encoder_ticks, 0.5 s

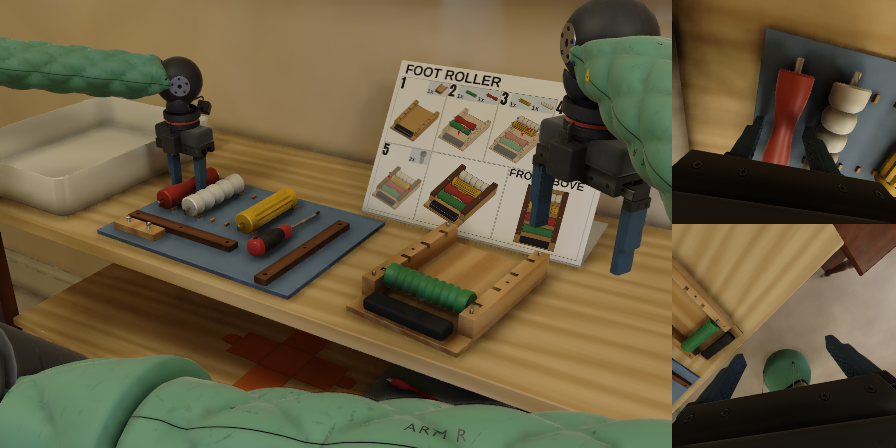R joints 133 78 -114 116 -75 102 -114, 603 -497 249, 1 0 -100, -48 -88 -1, 110. L joints 103 50 -109 95 98 -80 44, 835 322 37, 0 0 -100, 1 -100 0, 54. Torso joints 464. Base. Camera -125 -674 611, 75 50 -44, 56 -83 0
3566,2936,748,3366,1198,3208,751,110,3224,2612,806,3124,3160,1137,2543,54,464,0,0,2048

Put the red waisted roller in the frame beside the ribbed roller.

3566,2936,748,3366,1198,3208,751,110,3215,2612,805,3123,3154,1142,2545,14,464,0,0,2048
